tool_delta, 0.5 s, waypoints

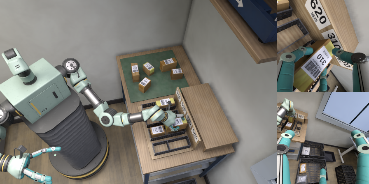R -348 834 193, 94 35 -6, -8 5 -100, 142, tips 0 -82 147, 71 41 147, -71 41 147. L 238 1148 552, 66 74 15, 72 -68 15, 55, tips 0 34 147, 32 -17 147, -32 -17 147. Base. Camera 1317, -1 83 56, 100 1 0

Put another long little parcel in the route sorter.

R500500500500500500500m500500500 L500459544498500499486t500500500i469505489m531505489 B500499500
